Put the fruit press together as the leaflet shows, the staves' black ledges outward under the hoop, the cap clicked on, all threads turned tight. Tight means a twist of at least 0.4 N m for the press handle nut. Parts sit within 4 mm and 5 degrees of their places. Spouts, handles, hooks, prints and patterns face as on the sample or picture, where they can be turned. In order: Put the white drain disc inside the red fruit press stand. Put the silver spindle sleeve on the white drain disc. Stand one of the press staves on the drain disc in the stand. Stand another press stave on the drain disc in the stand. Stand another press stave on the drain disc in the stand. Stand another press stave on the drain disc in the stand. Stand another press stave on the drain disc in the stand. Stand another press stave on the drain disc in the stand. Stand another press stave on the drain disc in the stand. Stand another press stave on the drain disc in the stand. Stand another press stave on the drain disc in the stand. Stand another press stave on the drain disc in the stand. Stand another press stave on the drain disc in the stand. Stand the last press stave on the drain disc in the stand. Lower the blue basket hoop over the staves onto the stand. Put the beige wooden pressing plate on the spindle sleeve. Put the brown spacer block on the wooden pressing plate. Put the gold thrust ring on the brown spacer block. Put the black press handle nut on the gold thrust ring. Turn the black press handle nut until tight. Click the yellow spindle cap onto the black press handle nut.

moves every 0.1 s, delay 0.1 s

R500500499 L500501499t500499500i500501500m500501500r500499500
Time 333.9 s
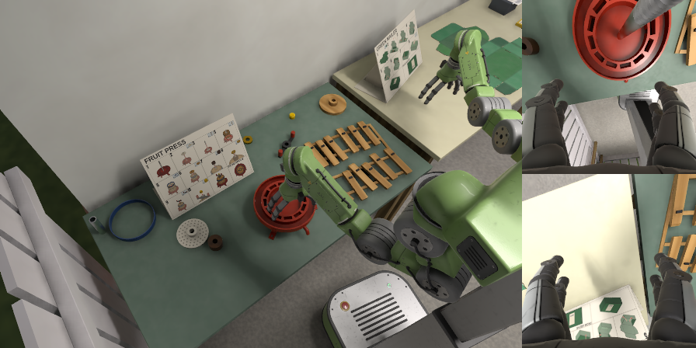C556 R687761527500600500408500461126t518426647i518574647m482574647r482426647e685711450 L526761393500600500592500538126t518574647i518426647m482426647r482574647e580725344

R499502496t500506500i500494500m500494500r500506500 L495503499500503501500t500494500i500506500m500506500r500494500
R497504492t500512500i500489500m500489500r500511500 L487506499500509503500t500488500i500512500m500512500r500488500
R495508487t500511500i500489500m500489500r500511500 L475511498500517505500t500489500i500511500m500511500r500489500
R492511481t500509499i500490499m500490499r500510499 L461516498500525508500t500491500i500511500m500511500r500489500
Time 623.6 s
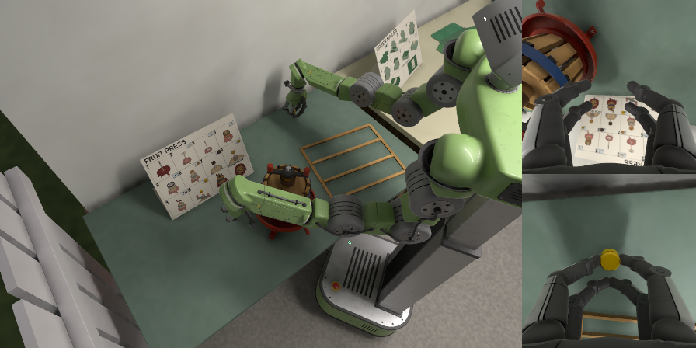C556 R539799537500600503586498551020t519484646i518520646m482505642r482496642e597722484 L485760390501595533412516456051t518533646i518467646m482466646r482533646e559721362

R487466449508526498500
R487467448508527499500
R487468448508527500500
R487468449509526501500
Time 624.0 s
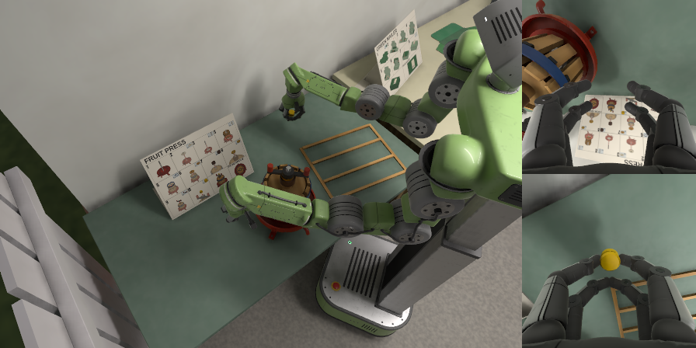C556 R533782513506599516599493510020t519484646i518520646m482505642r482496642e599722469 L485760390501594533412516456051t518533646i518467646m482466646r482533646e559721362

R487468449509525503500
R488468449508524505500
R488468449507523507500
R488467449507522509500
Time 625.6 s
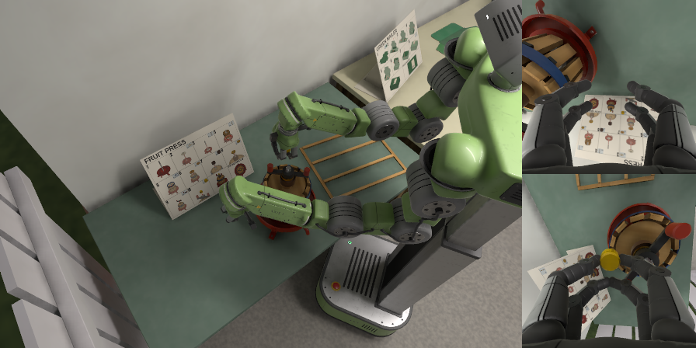C556 R518734427495599514529514405020t519484646i518520646m482505642r482496642e590701435 L485760390501594533412516456051t518533646i518467646m482466646r482533646e559721362

R505498478489513497500
R504505488494508498500
R502505495497503499500
hold
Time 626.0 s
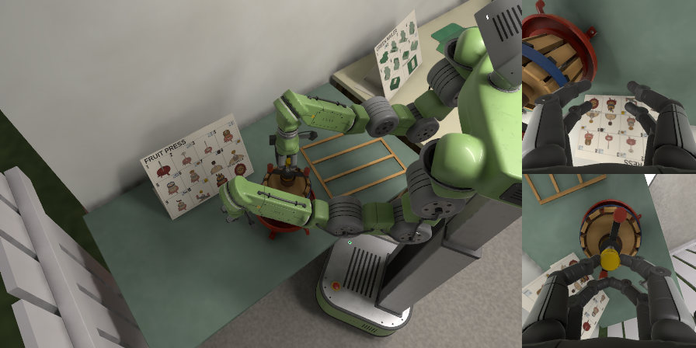C556 R519733417500600501512501401020t519484646i518520646m482505642r482496642e589700435 L485760390501594533412516456051t518533646i518467646m482466646r482533646e559721362

R501501501499500500500
hold
R502501502
R501504503499500500500
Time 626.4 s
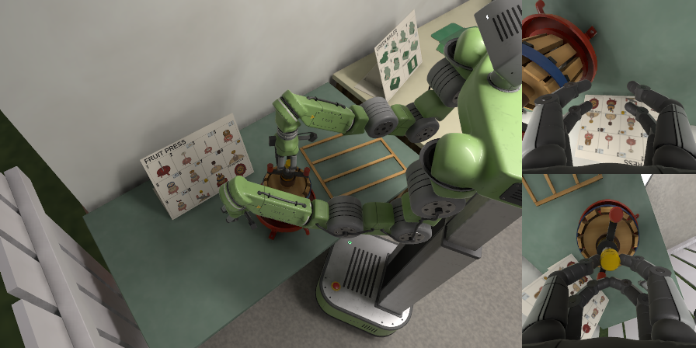C556 R519733417500600500512500401020t519484646i518520646m482505642r482496642e589700435 L484760390501594533412516456051t518533646i518467646m482466646r482533646e559721362

R500507503498499500500
R500509503t500533482i500452468e500500503 Le498498500
R501509502e500499502
R502508501e500500501
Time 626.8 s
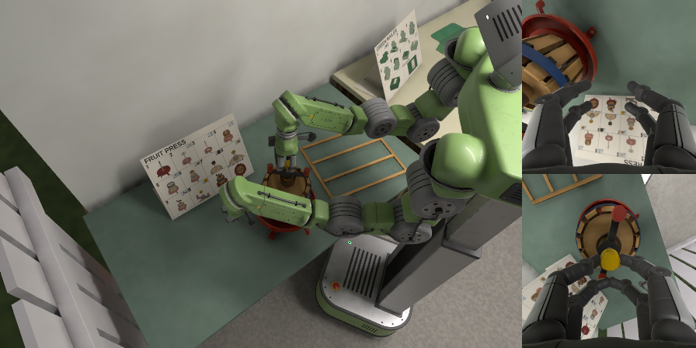C556 R519736418500600498512498401020t519484646i518520646m482505642r482496642e589702436 L485760390501594533412516456051t518533646i518467646m482466646r482533646e559722362

R502508500
R501508500e499500500
R501509500e500499501
R502508501e500501501
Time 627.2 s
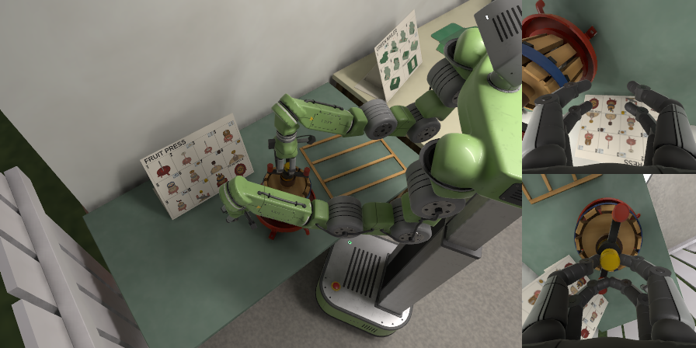C556 R519739418500600498512498401020t519483646i518520646m482505642r482496642e590703436 L485760390501594533412516456051t518533646i518467646m482466646r482533646e558722362

R502508501e500502501
R502512501e500502501
R502515501e501503501
R502518501t500534480i500453469e501505501
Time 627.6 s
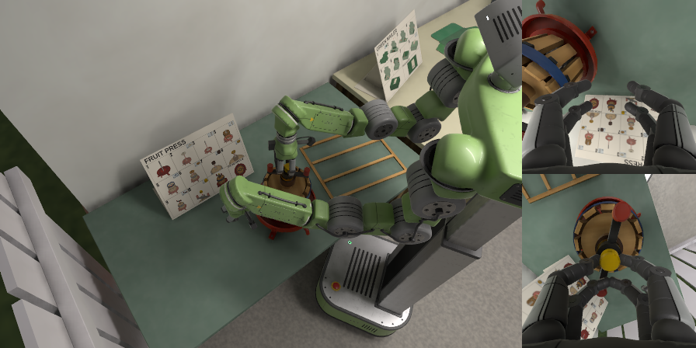C556 R519740418500600498512498401020t519483646i518519645m482505642r482496642e590703436 L485760390501594533412516456051t518533646i518467646m482466646r482533646e558722362

R501519501e502506501
R501515501
hold
hold
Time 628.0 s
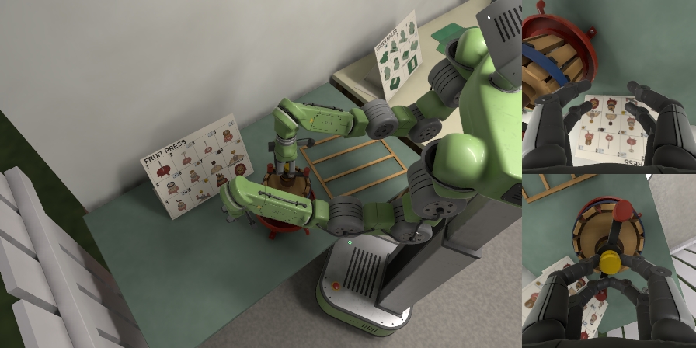C556 R519742418500600498512498401020t519484645i518520645m482505642r482496642e590704436 L485760390501594533412516456051t518533646i518467646m482466646r482533646e558722362

R502507500t500526487i500462480m500473483r500526483
R502502500t500509497i500485496m500490496r500510496
R502502500t500499500i500500501m500500501r500500501
Rt500499500i500501500m500501500r500499500
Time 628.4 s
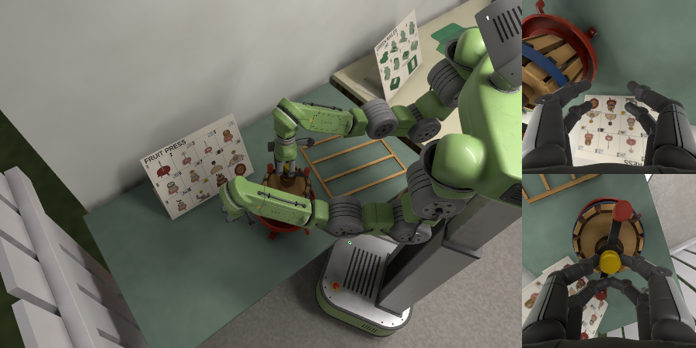C556 R519742418501600498512498401023t519482646i518521646m482506643r482494643e590703436 L484760390501594533412516456051t518533646i518467646m482466646r482533646e558722362

Rt500499500i500501500m500501499r500499499
Rt500499500i500501500m500501499r500499499
Rt500496500i500504500m500507501r500493501
Rt500494500i500505500m500512502r500488502
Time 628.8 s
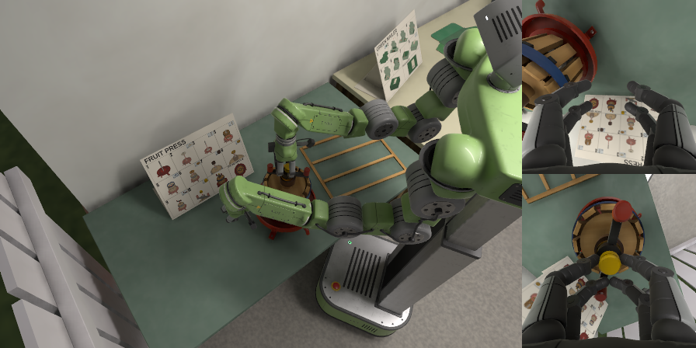C556 R519742418500600498512498401030t519478646i518524646m482511643r482490643e591704436 L485760390501594533412516456051t518533646i518467646m482466646r482533646e558722362

R501500501i500504500m500513503r500487503
R501499501t500499500i500501500m500510502r500490502
R501495501i500498500r500494502
R502489501m500503501r500496501
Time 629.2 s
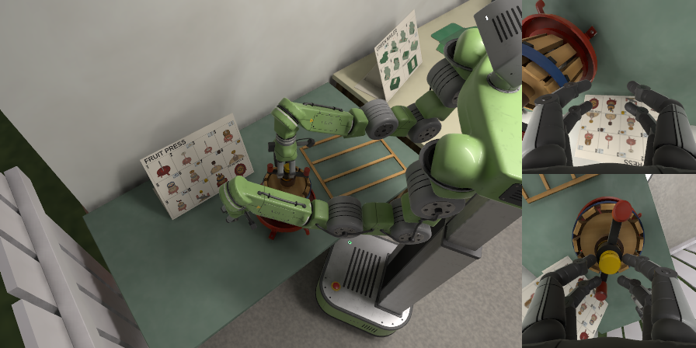C556 R519741418500600498512498401034t519476646i518526646m482522646r482478646e591703436 L484760390501594533412516456051t518533646i518467646m482466646r482533646e558722362

R502484501m500502501
R502483500
R502486499501500500500
R502490498502500500500
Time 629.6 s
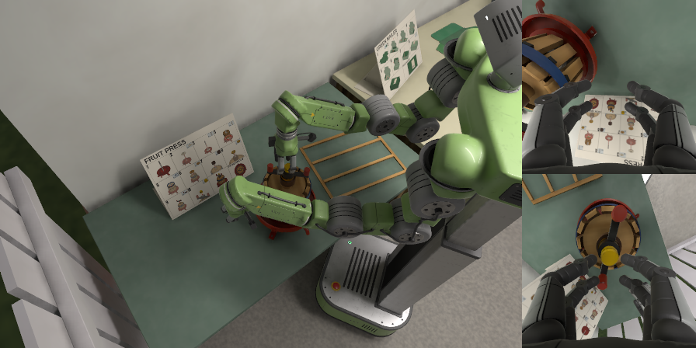C556 R519734418500600499512499401033t519476646i518525646m482524647r482476646e590697436 L485760390501594533412516456051t518533646i518467646m482466646r482533646e558722362

R502494498
hold
hold
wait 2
R502501501
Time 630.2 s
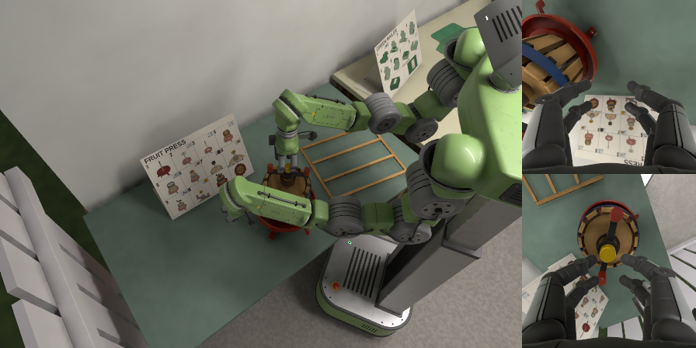C556 R519732417500600500512500401033t519476646i518525646m482524647r482476646e590696435 L485760390501594533412516456051t518533646i518467646m482466646r482533646e558722362

R503502502
hold
hold
hold
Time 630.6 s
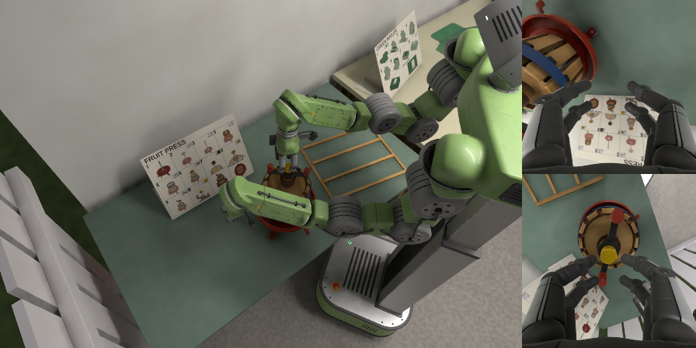C556 R519733418500600500512500401033t519476646i518525646m482524647r482476646e591696435 L485760390501594533412516456051t518533646i518467646m482466646r482533646e558722362

R500500500t500504500i500495500m500495500r500504500
R499501501500501501500
R500501501t500504501i500495500m500495500r500504500
R501501501500500500500t500504501i500495500m500495500r500504500
Rt500504500i500495500m500495500r500504500
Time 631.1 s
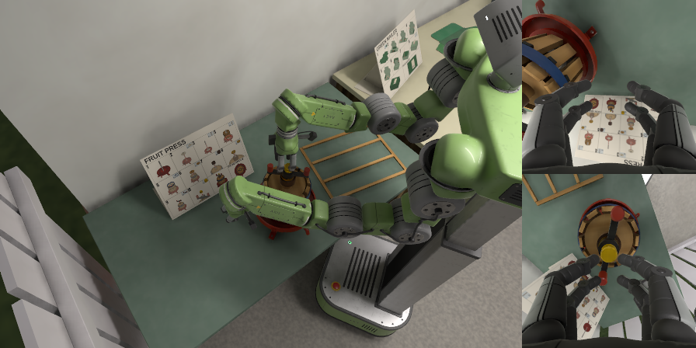C556 R519733418500600500511500401023t519480647i518520646m482519647r482480646e590696435 L484760390501594533412516456051t518533646i518467646m482466646r482533646e558722362

Rt500506500i500495500m500495500r500504500
Rt500506500i500495500m500495500r500504500
Rt500505500i500495500m500495500r500504500
Rt500505500i500495500m500495500r500504500
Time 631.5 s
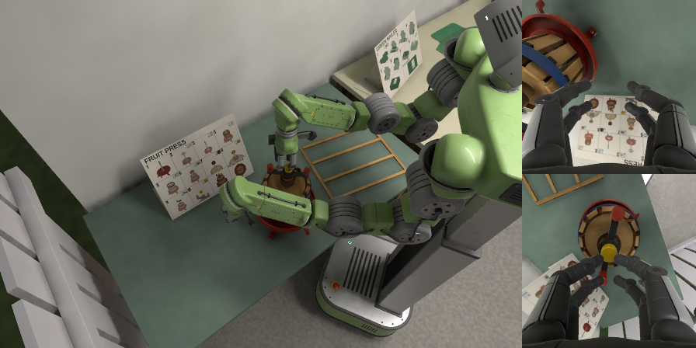C556 R519733418500600500512500401010t519487647i518514647m482513647r482485646e590696435 L485760390501594533412516456051t518533646i518467646m482466646r482533646e558722362

Rt500505500i500495500m500494500r500504500
R502504500t500505500i500495500m500494500r500504500
R502508500t500505500i500495500m500495500r500504500
R501509501i500495500r500505500
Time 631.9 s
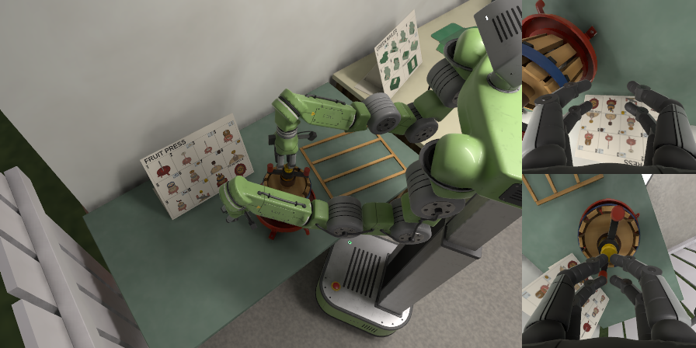C556 R519734418500600500512500401000t519494647i518508647m482506647r482490646e590697435 L485760390501594533412516456051t518533646i518467646m482466646r482533646e558722362

R501509501
R502510501r500505500
R502514501t500514493i500481490m500481490r500517491
R501518501t500525485i500466478m500466477r500532479
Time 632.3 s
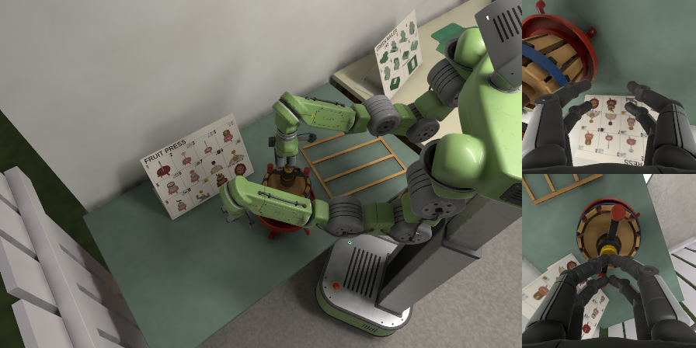C556 R519735418499600500512500401000t519494647i518507647m482506647r482493647e590699435 L485760390501594533412516456051t518533646i518467646m482466646r482533646e558722362

R501520500t500534475i500455462m500455460r500543463
R502519499i500456464m500456462r500542465
Rt499532477
R502518499
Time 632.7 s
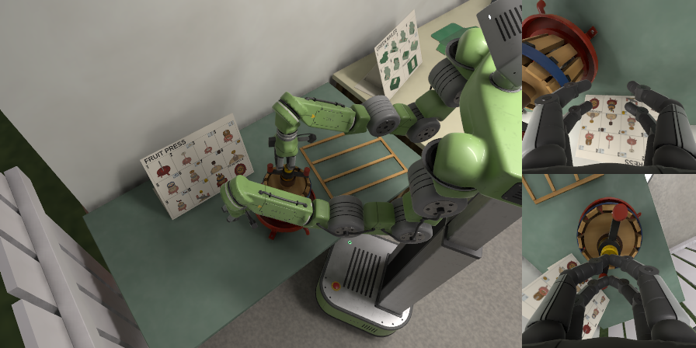C556 R518736418499600500512500401000t519497645i518505645m482504646r482495645e589699435 L485760390501594533412516456051t518533646i518467646m482466646r482533646e558722362

hold
R502517500
R502510500
R502502499
R502495499
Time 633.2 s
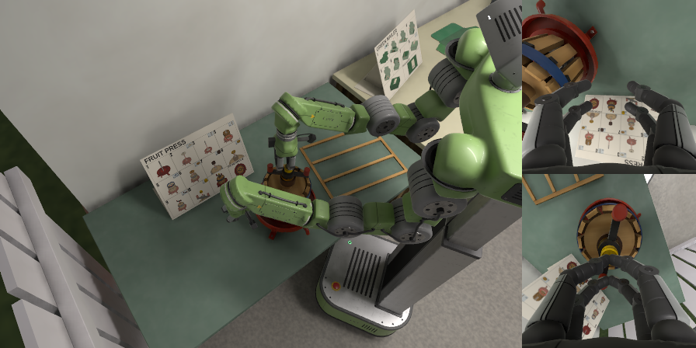C556 R519736418500600500512500401000t519497645i518505645m482504646r482495645e589698435 L485760390501594533412516456051t518533646i518467646m482466646r482533646e558722362

R502489500
R503490500
hold
hold
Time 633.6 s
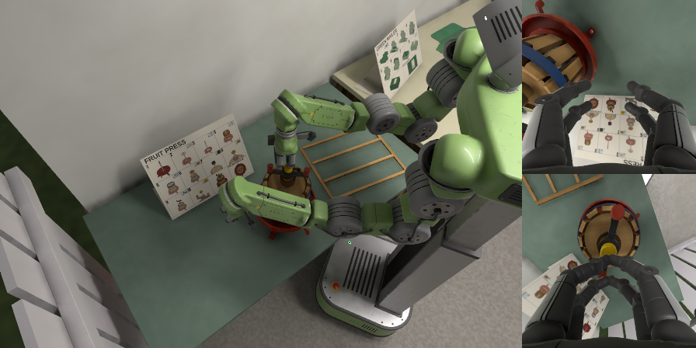C556 R519732418500600500512500401000t518497645i518506646m482504646r482495645e590696435 L484760390501594533412516456051t518533646i518467646m482466646r482533646e559722362

hold
hold
hold
R500494502500501501500t500527481i500461469m500461468r500537471
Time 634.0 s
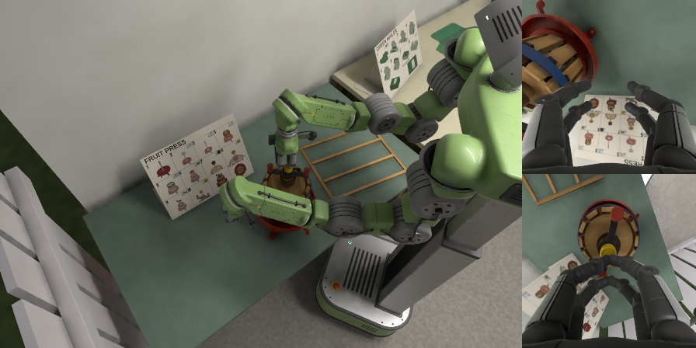C556 R519732418500600500512500401000t518497645i518506646m482504646r482495645e590696435 L484760390501594533412516456051t518533646i518467646m482466646r482533646e558722362

R497488505501501503500t500509492i500481487m500482486r500517487
R488493514503500509500t500487499i500509499m500511498r500491499
R479501525504497514500t500479501i500521502m500522501r500480502
R479502536502495508500r500481503
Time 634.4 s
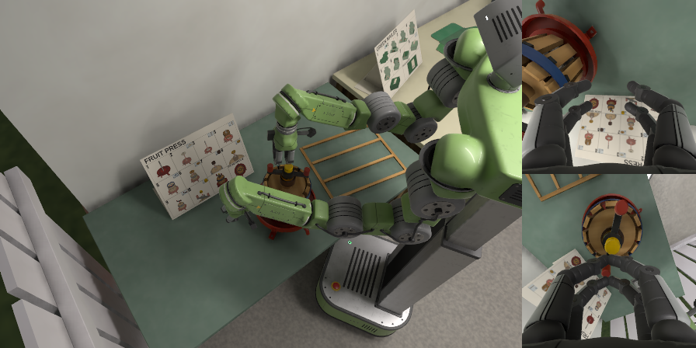C556 R514729422491600503512504401001t518490644i518507644m482507644r482492643e590699437 L485760390501594533412516456051t518533646i518467646m482466646r482533646e558722362

R484498542500495499500i500514502
R489496539498499494500t500497501m500505501r500495501e478484517
R492497532498503492500i500501500m500501500r500499500
R495498522498504493500t500501500i500499500r500501500
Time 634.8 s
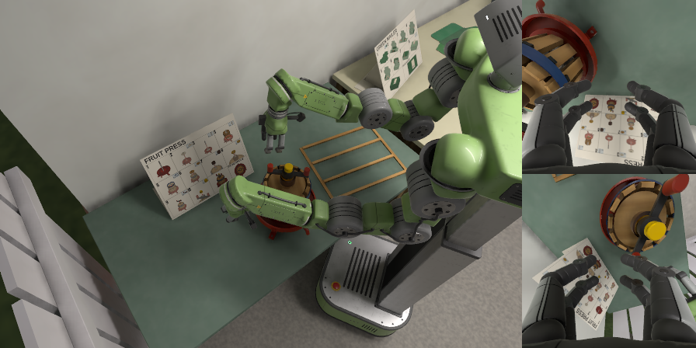C556 R507728440495600501515502401034t518475647i518525647m482525647r482475647e582695444 L484760390501594533412516456051t518533646i518467646m482466646r482533646e558722362

R498499514498503495500m500499500
R500500507
Rt500501500
R502500501501500500500
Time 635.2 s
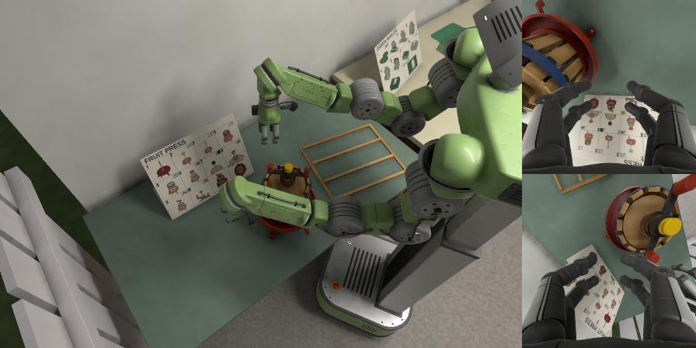C556 R506728444499600500512500401032t518476646i518524647m482524647r482476647e580692446 L485760390501594533412516456051t518533646i518467646m482466646r482533646e559722362

Rt500501500i500499500m500499500r500501500
R501501500500500500500
hold
R502501501
